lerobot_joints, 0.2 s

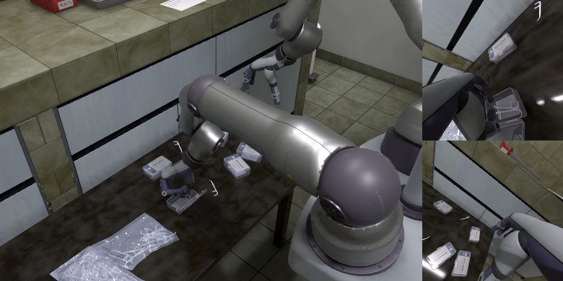R joints 2 45 114 41 -23 -52, 523 -245 269, 0 0 -100, 100 0 0, 106, tips 16 -12 136, 28 115 137, 6 116 138, -18 116 134. L joints -9 94 56 99 -47 -91, 553 101 28, -26 22 -94, -91 -39 16, 0, tips 17 -37 113, 24 -66 114, 5 -36 96, -11 -30 86. Camera -106 651 941, 54 -57 -62, -73 -68 0
{"right_j1.pos": 2.1, "right_j2.pos": 44.6, "right_j3.pos": 113.8, "right_j4.pos": 40.6, "right_j5.pos": -22.7, "right_j6.pos": -52.4, "right_grip.pos": 100, "right_thumb_x.pos": 16.4, "right_thumb_y.pos": -12.1, "right_thumb_z.pos": 135.7, "right_index_x.pos": 28.4, "right_index_y.pos": 114.7, "right_index_z.pos": 137.3, "right_middle_x.pos": 5.5, "right_middle_y.pos": 115.7, "right_middle_z.pos": 137.9, "right_ring_x.pos": -17.6, "right_ring_y.pos": 115.8, "right_ring_z.pos": 133.9, "left_j1.pos": -8.9, "left_j2.pos": 94.4, "left_j3.pos": 56.3, "left_j4.pos": 99.3, "left_j5.pos": -46.9, "left_j6.pos": -91.1, "left_grip.pos": 0, "left_thumb_x.pos": 16.7, "left_thumb_y.pos": -36.9, "left_thumb_z.pos": 113.3, "left_index_x.pos": 24.4, "left_index_y.pos": -65.5, "left_index_z.pos": 114.0, "left_middle_x.pos": 5.5, "left_middle_y.pos": -35.5, "left_middle_z.pos": 96.4, "left_ring_x.pos": -10.9, "left_ring_y.pos": -30.3, "left_ring_z.pos": 86.0}

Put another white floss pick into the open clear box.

{"right_j1.pos": 2.1, "right_j2.pos": 44.6, "right_j3.pos": 113.8, "right_j4.pos": 40.6, "right_j5.pos": -22.7, "right_j6.pos": -52.4, "right_grip.pos": 100, "right_thumb_x.pos": 16.4, "right_thumb_y.pos": -12.1, "right_thumb_z.pos": 135.7, "right_index_x.pos": 28.4, "right_index_y.pos": 114.7, "right_index_z.pos": 137.3, "right_middle_x.pos": 5.5, "right_middle_y.pos": 115.7, "right_middle_z.pos": 137.9, "right_ring_x.pos": -17.6, "right_ring_y.pos": 115.8, "right_ring_z.pos": 133.9, "left_j1.pos": -8.9, "left_j2.pos": 94.4, "left_j3.pos": 56.3, "left_j4.pos": 99.4, "left_j5.pos": -46.9, "left_j6.pos": -91.1, "left_grip.pos": 0, "left_thumb_x.pos": 16.9, "left_thumb_y.pos": -34.7, "left_thumb_z.pos": 113.4, "left_index_x.pos": 24.4, "left_index_y.pos": -67.1, "left_index_z.pos": 114.0, "left_middle_x.pos": 5.5, "left_middle_y.pos": -36.6, "left_middle_z.pos": 98.8, "left_ring_x.pos": -10.9, "left_ring_y.pos": -31.0, "left_ring_z.pos": 88.4}
